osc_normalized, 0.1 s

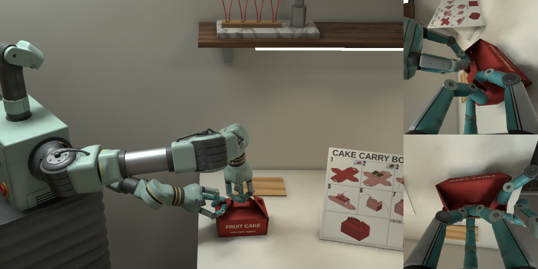R 589 -301 118, 15 -3 -99, -29 95 -8, 0, tips 0 -8 147, 6 0 144, -9 4 147. L 541 -273 114, 88 -39 -29, -48 -67 -56, 22, tips 0 18 138, -17 10 108, -17 -10 146. Base. Camera -366 -1282 1102, 55 68 -48, 78 -63 0

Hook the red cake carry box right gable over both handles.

[0.000, 0.000, 0.000, 0.000, 0.000, 0.000, 0.83, 0.000, 0.000, 0.000, 0.000, 0.000, 0.000, 0.000, 0.000, 0.000, 0.000, 0.000, 0.000, 0.000, 0.000, 0.000, 0.48, 0.000, 0.000, 0.000, 0.000, 0.000, 0.000, 0.000, 0.000, 0.000, 0.000, 0.000, 0.000]
